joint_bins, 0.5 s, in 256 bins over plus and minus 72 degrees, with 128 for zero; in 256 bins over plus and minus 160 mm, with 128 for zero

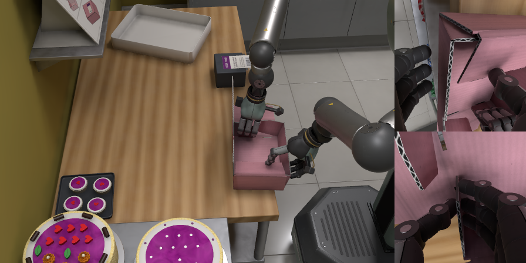R joints 85 12 -110 86 -68 -10 88, 535 -30 863, 12 -1 -99, 23 97 2, 0, tips 0 -9 144, 23 6 147, 0 7 146, -23 7 146. L joints 89 40 -124 127 -46 -46 -20, 450 139 877, 45 -12 -89, 89 -3 45, 66, tips 0 43 145, 23 -41 147, 0 -41 147, -23 -41 146. Torso joints 801. Base. Camera 736 1036 1992, -2 -69 -73, -100 5 -2

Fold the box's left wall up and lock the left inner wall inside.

127 128 124 132 132 120 132 0 128 135 124 128 123 126 128 124 126 128 124 126 128 128 128 128 128 128 128 133 128 128 128 128 128 128 128 128 128 128 128 128 128 128 128 128
